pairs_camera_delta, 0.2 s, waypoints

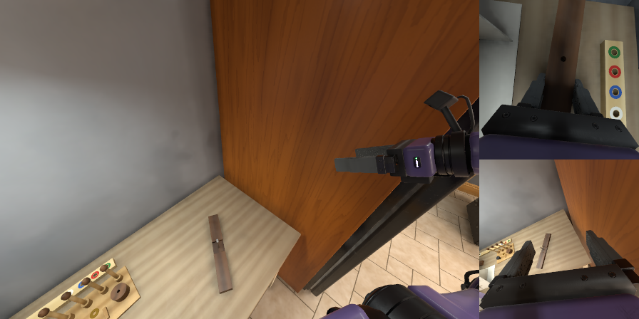R 259 -1 365, -53 5 84, 82 -23 53, 94. L -760 672 338, -44 87 23, -64 -48 60, 50. Base. Camera 1566, 0 -78 -63

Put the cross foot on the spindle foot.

R: position x=+1 y=+0 z=+1 rotation rx=+0.0 ry=-0.1 rz=+0.1 | L: position x=+0 y=-26 z=-21 rotation rx=-0.1 ry=-0.1 rz=+0.0 grip=-10 | base forward=+0 left=+0 turn_left=+0.0
